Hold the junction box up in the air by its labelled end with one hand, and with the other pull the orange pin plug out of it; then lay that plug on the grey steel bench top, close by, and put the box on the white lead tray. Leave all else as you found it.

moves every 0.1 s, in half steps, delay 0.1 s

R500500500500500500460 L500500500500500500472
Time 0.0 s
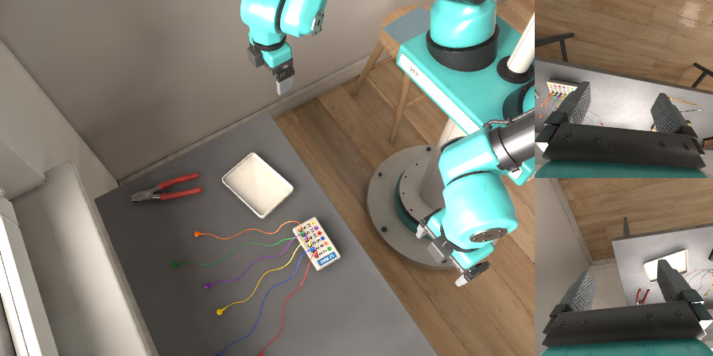C562 R486712425500600500552499415094 L563711316500600500551500414094

R500502494499504496460 L496504500504496499500
R502504484498508490460 L490508502508492499500
R503508471500512483460 L481516501514484497500
R506510461499518475460 L477520501519476494500
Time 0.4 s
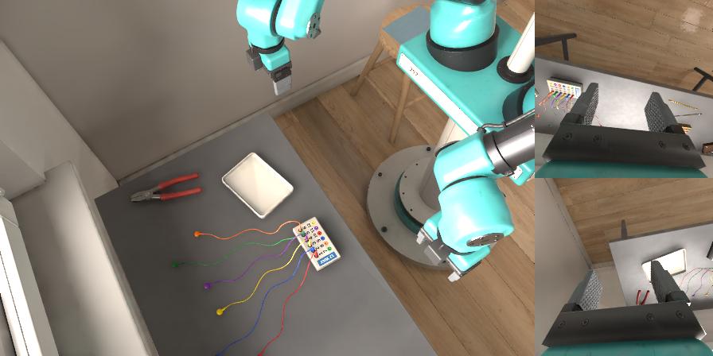C562 R486712423505600499549496413072 L561712316501600504555503417068

R507512452497522471460 L470526501521474494500
R507512452495522472462 L469524504521474494500
R506514450495522472500 L468526502523472493500
R507512452496524469500 L470524501524472495500
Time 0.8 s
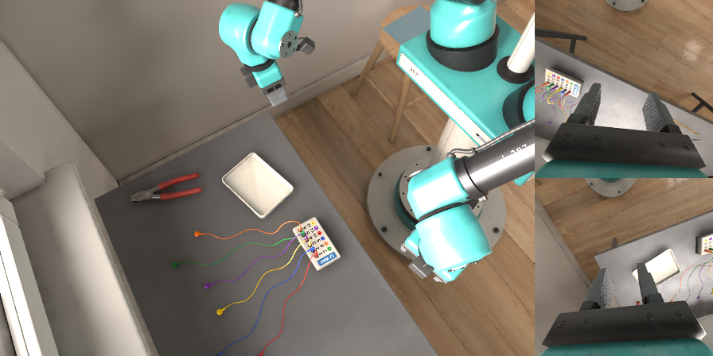C562 R488715412525597494532485406036 L555717316503598521571512431066

R506512450496524469500 L468524502524474495500
R504510451495522472500 L468524502524474495500
R504510451495522472500 L470524501523472493500
R504510451496522469500 L468524502523472493500
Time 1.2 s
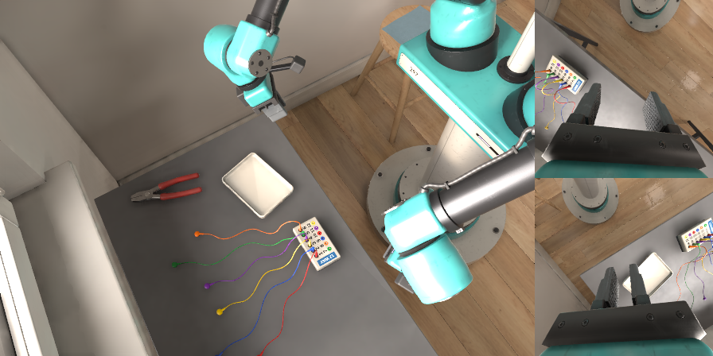C562 R489717401544588485511478403020 L548722317501592538584519450066

R504510451496522469500 L468524500524472495500
R505510448497524471500 L468524500524472495500
R504510451497524471500 L468522502523474493500
R503510449494522470500 L466524501523474493500
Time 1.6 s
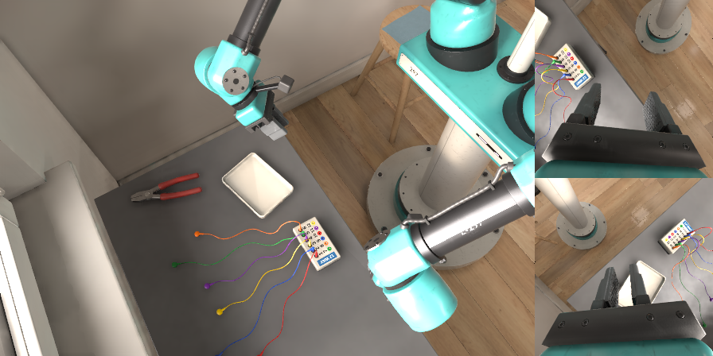C562 R490719390559576473488476404020 L541728317496584554594522473066

R504510451495522472500 L468524500522472496500
R503510449497524471500 L468524500524472495500
R501508450496524469500 L468522500524472495500
R501510450494524470500 L466522501524472495500
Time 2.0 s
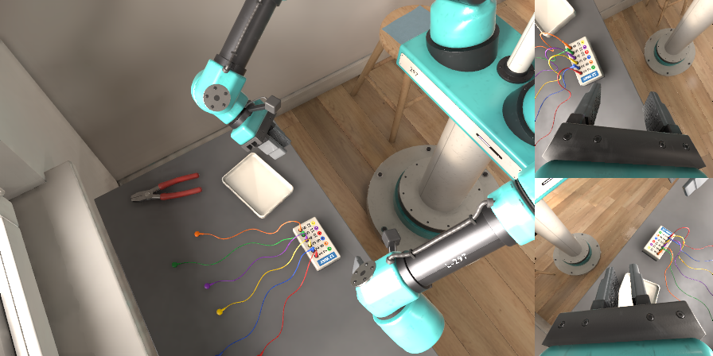C562 R490721379568561460467478408020 L534733317488574566598520496066

R501510450495522472500 L466522501524472495500
R501508450495522472500 L467524498523472493500
R501508450497524471500 L467522498523474493500
R500508451497524471500 L467522498522474496500
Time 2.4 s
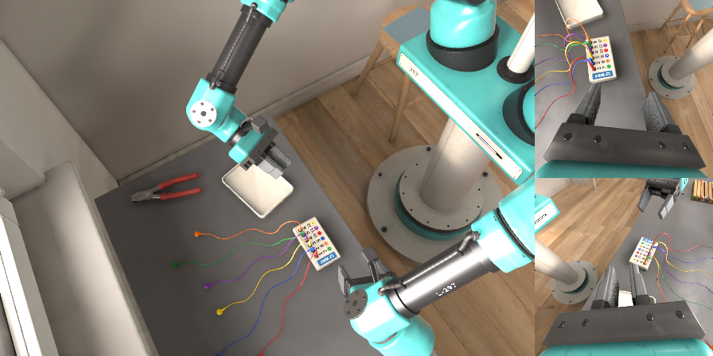C562 R490723368572544446447484417020 L526738317476563574597513520066

R500510451494524470500 L467524498522472496500
R500510451494522470500 L465522499524472495500
R498508458497520475500 L469518497519476494500
R498504468497516482500 L480514497516482496500
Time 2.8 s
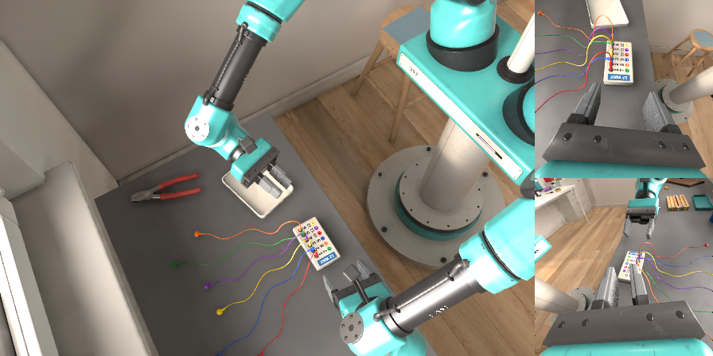C562 R490726357570526433432496427020 L519743317463551578591504541066

R499502481497510488500 L488508498510488498500
L496506500
hold
hold
L499500503
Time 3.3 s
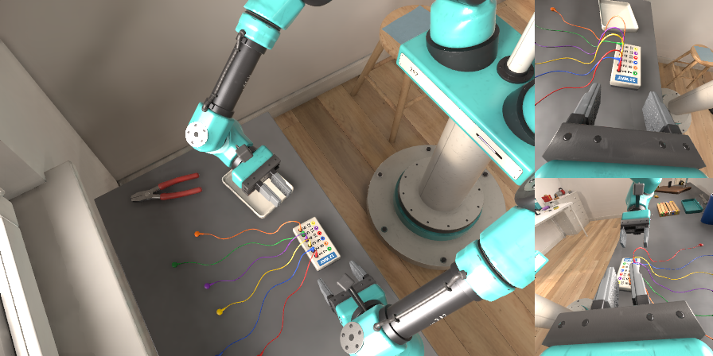C562 R490726354567521429427500431020 L516744317458547578588500547066

L498510516
R502498499 L494522533
R504494499 L488524539
R506490498 L481520540498500501500
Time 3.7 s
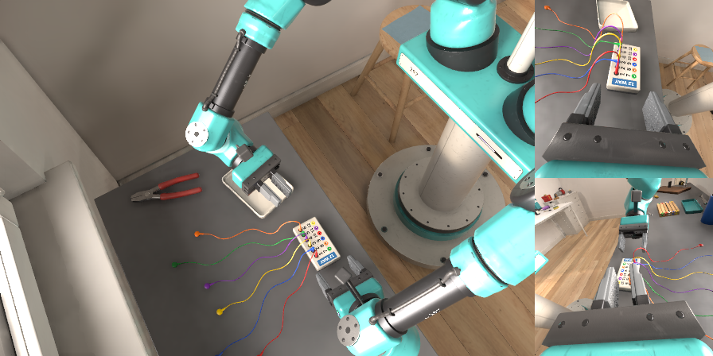C562 R490726354567521429427500431020 L515747321458547578588500547066

R506490498 L479518539
R506492498 L480516540
R504494499 L485512532
L488508520
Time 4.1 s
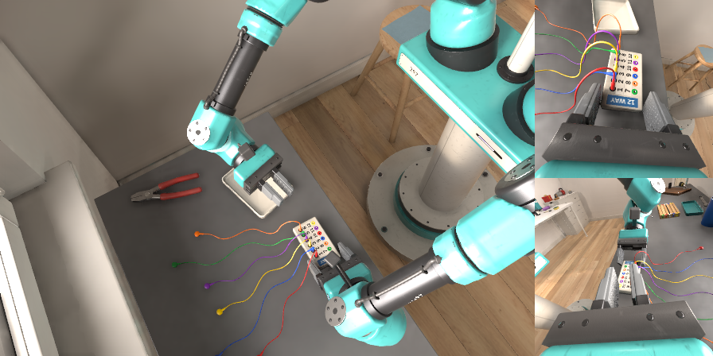C562 R491724353567521429427500431020 L511751330458547578588500547066

R502500499 L494504511
hold
hold
hold
L499500498500500500460
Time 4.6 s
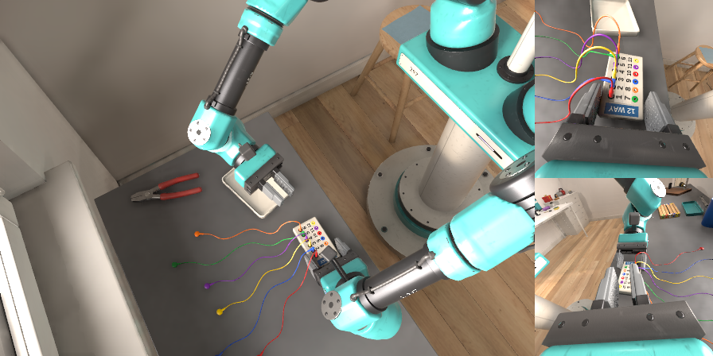C562 R492723353567521429427500431020 L510752332458547577588500547066

L499500498500500500460
L500500500500500500460
L500500500500500500490
R507500486 L502492499500498500490
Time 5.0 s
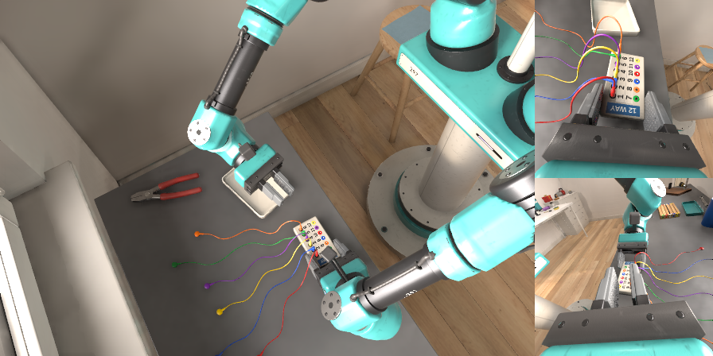C562 R492723353567521429427500431020 L510752332458547577588500547060

R519502460 L503476497503498501490
R534504435 L512462480506492504500
R546504415 L525456455512482508500
R549504407 L537454438518474512500
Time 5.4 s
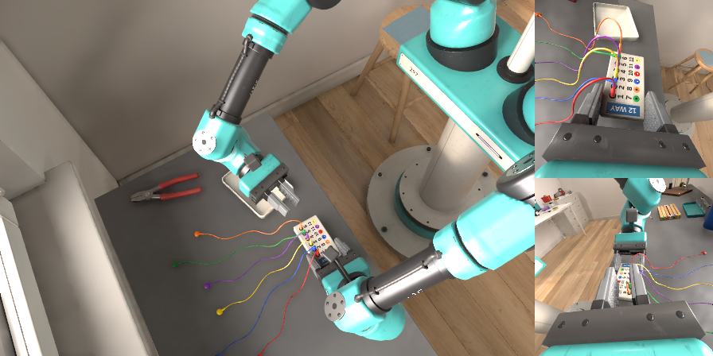C562 R495724345567521429427500431020 L511747330455546577587500550060

R544506411 L540456434520474513500
R535504430 L533462444516478513500
R524502454 L523474461512482508500
R512502476 L514484477507490506500
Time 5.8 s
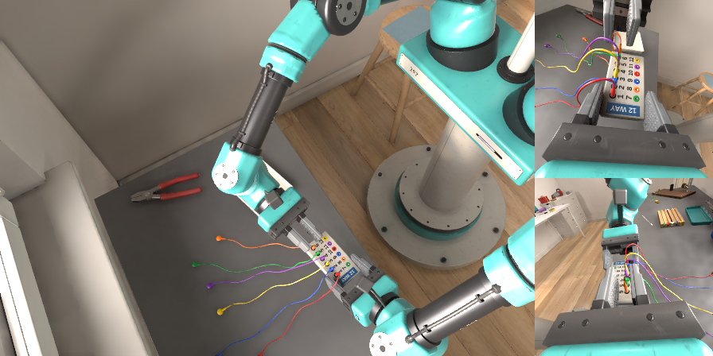C562 R505725326567521429427500431020 L519738317438531572576500565060

R504500490 L507496491503496503500
hold
L498500501
hold
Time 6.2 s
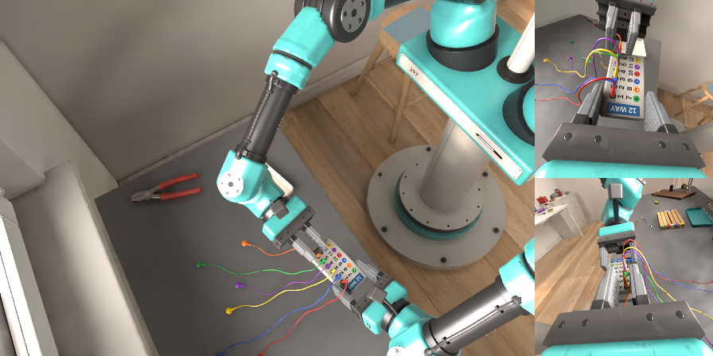C562 R506725323567521429427500431020 L521736314434527570572500569060

hold
hold
hold
hold
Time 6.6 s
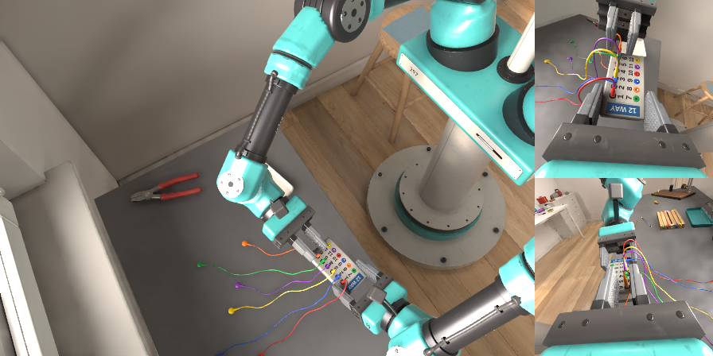C562 R506725323567521429427500431020 L521736314434527570572500569060

hold
hold
hold
R501502497
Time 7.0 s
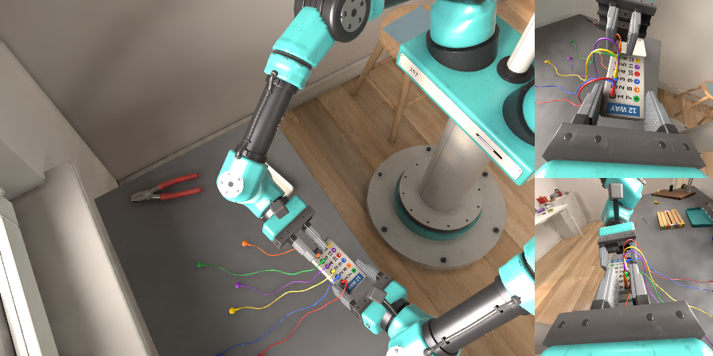C562 R506725323567521429427500431020 L521736314434527570572500569060

R502504495
R504506494502500499500
R505504496
R503502497
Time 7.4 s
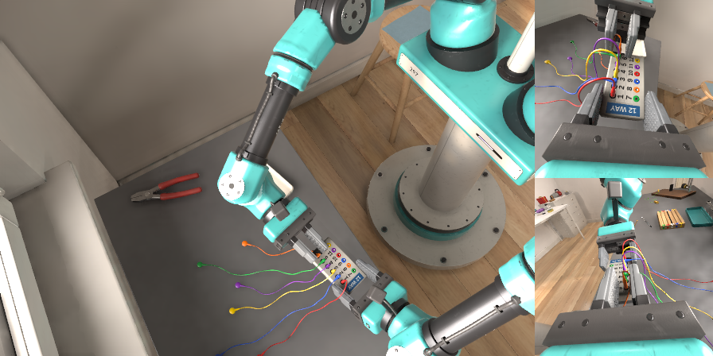C562 R507726322567521429427500431020 L521736314434527570572500569060

hold
hold
hold
R500500500501500502480
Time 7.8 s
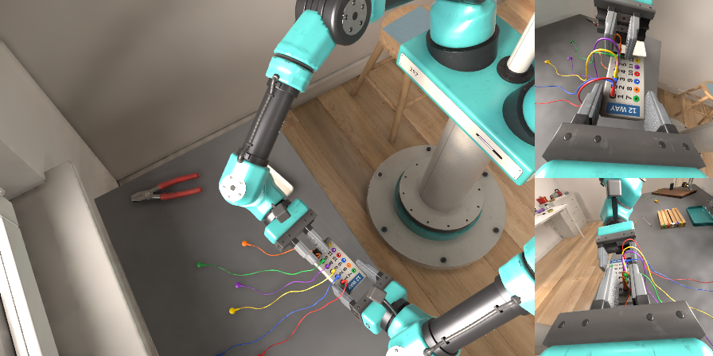C562 R507726322567521429427501431020 L521736314434527570572500569060

hold
hold
hold
hold
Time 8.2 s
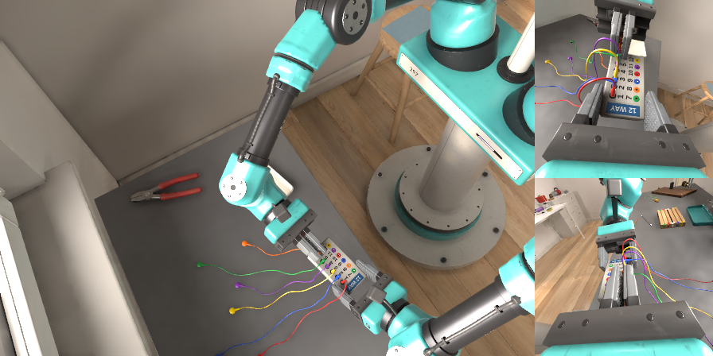C562 R507726322567522429427500431005 L521736314434527570572500569060

hold
R500498500
R500496500501500502500
R502496499500504504500
R501496497498512505500 L502500499
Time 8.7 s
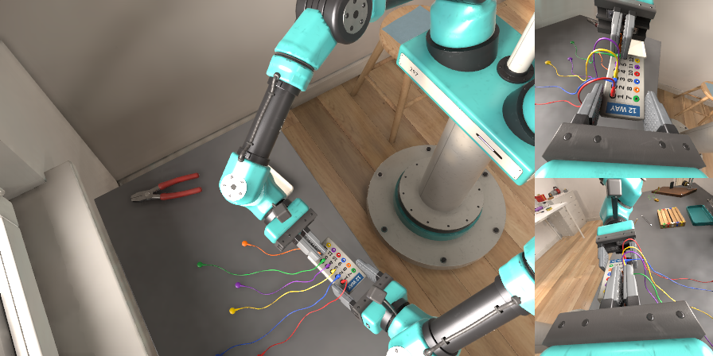C562 R507726322566523429427500432005 L521736314433527570572500569060

R501494497496520506500
R499494498496526506500
R499494498
R500494500503496501500
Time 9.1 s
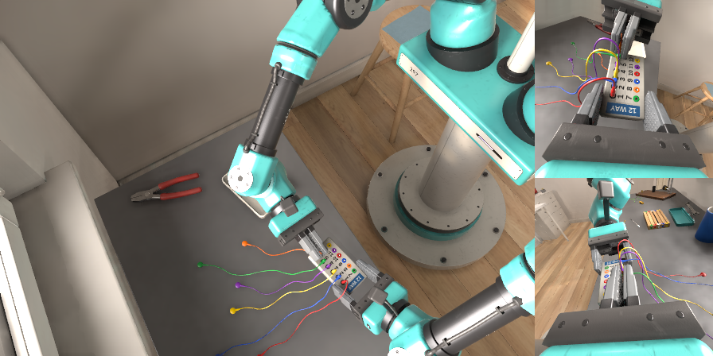C562 R507725321554524419418495444005 L521735314433526570572500569060

R502494499504482500500
R502496499506478498500
R502494499505482496500
R500494500502488499500
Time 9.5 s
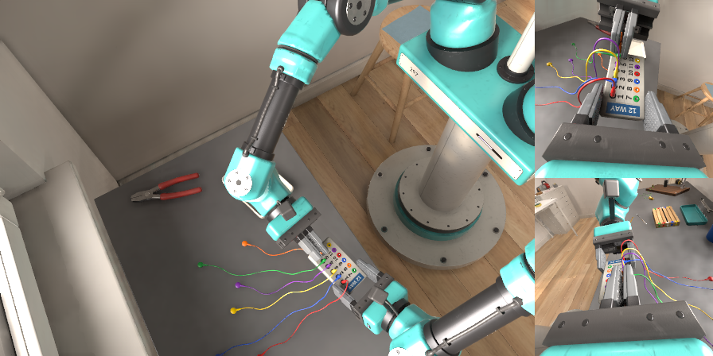C562 R508725321564526428425498434005 L521735314433525570572500569060

R500494500500494500500
hold
hold
hold
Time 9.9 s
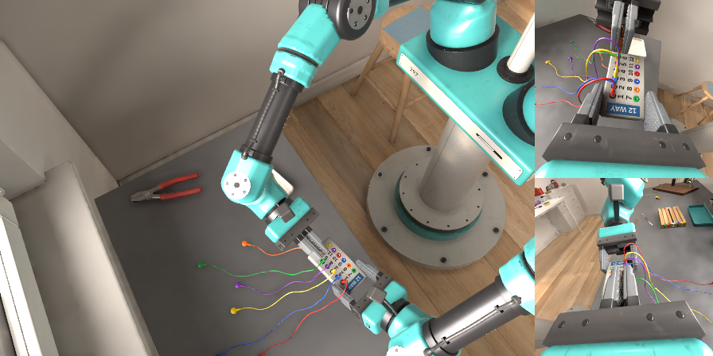C562 R508723321567526430428499431005 L521736314434527569572500569060

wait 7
R500494500
R499488503503500503500
R490488519509498512500
R480494536514494520500
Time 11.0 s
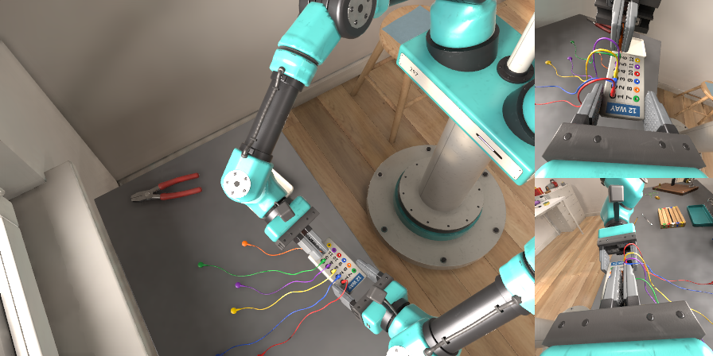C562 R508722321566527430428499431005 L521736314434527570572500569060

R474502547519492525500
R473506550519492527500
R476514548520492529500
R483524543522490528500
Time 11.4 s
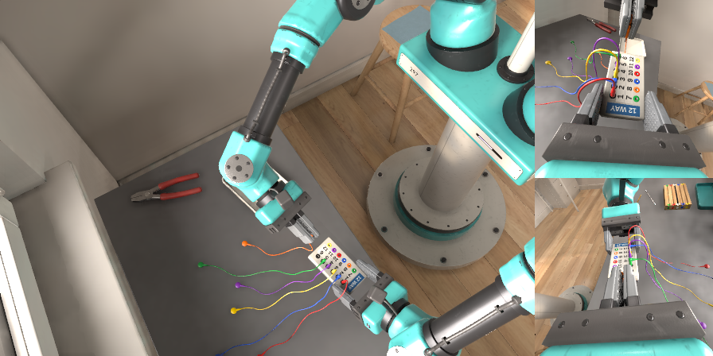C562 R503722331564546438432496427005 L521736314434527570572500569060

R491536536522490528500
R496546532522492528500
R499550530520492529500
R499550530520490529500
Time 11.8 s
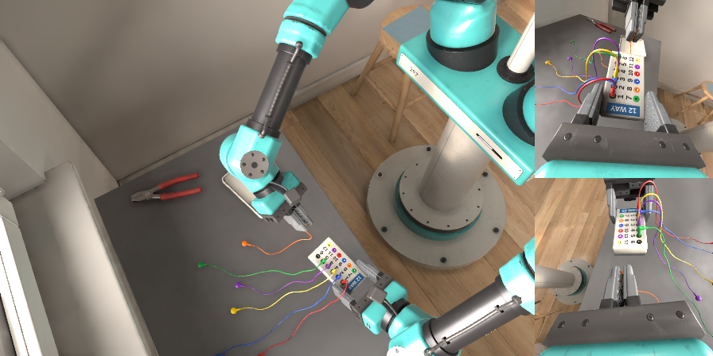C562 R500730339556567451438495422005 L521736314434527570572500569060

R499550529522492528500 L500500500
R499552529523492530500
R499550529521492530500
R499550529520492529500
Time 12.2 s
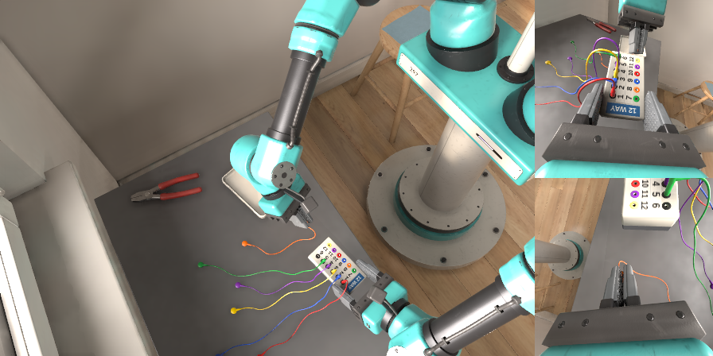C562 R500741346542584467445495417005 L521736314434527570572500569060

R498548527519492527500
R499546524519492527500
R496540517519492527500
R497534510518492523500
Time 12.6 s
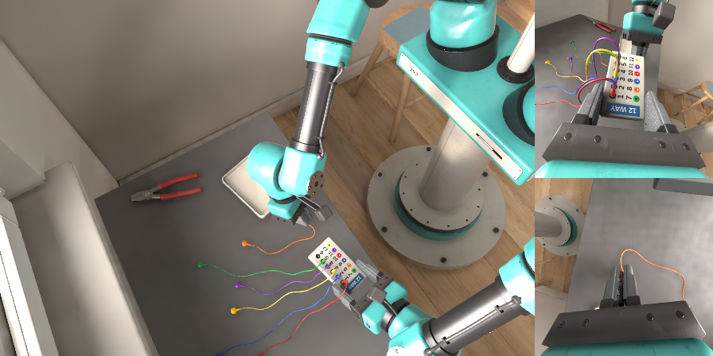C562 R499751352526595482451497413005 L521736314434527570572500569060

R500524504514494518500
R498516501508496514500
hold
hold
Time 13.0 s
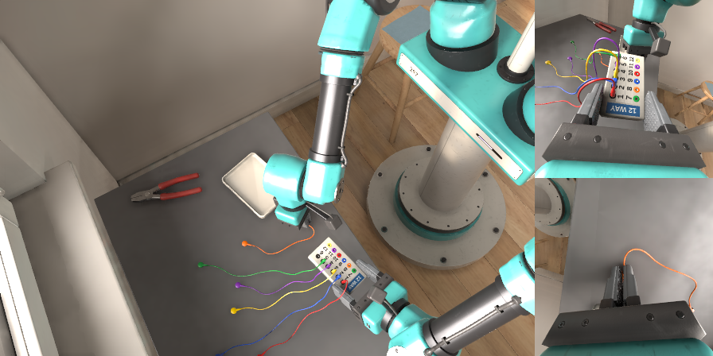C562 R499756353512599493455499411005 L521736314434527570572500569060

hold
R501504502502500499519
hold
hold
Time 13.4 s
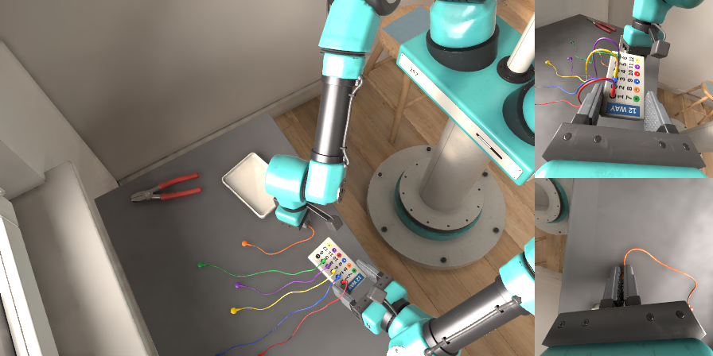C562 R499756353512599494456500410010 L521736314434527570572500569060

hold
hold
hold
R500498500
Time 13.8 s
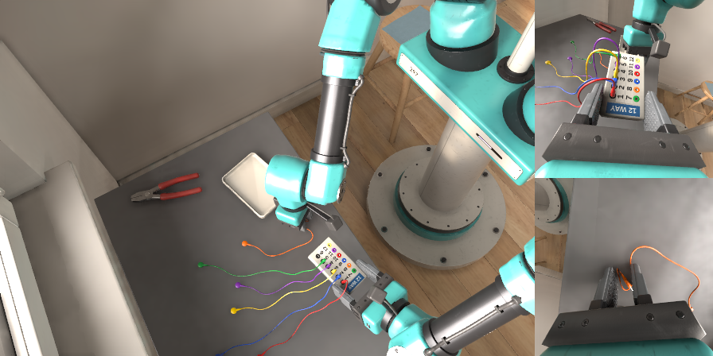C562 R499756353512599494456500410023 L521736314434527570572500569060

R500480500
R500456500
R502438499
R503436501
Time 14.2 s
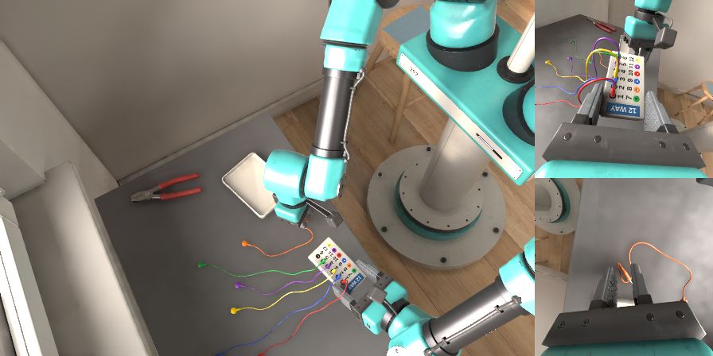C562 R499750353512599494455500410024 L521736314434527570572500569060

R500460500
hold
hold
hold
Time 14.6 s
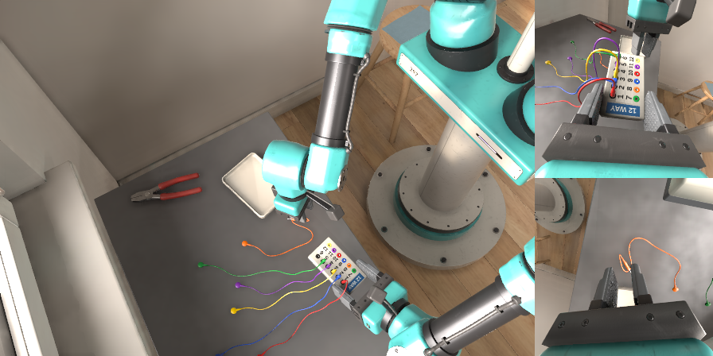C562 R499743353512599494456500410024 L521736314434527570572500569060

hold
hold
hold
hold
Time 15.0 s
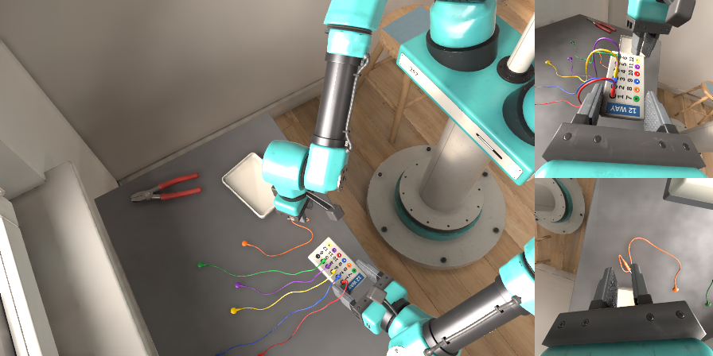C562 R499743353512599494456500410024 L521736314434527570572500569060

hold
hold
hold
hold
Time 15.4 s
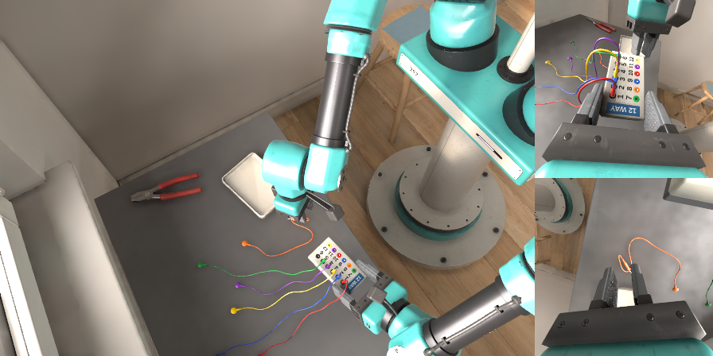C562 R499743353512599494455500410024 L521736314434527570572500569060

hold
hold
hold
hold
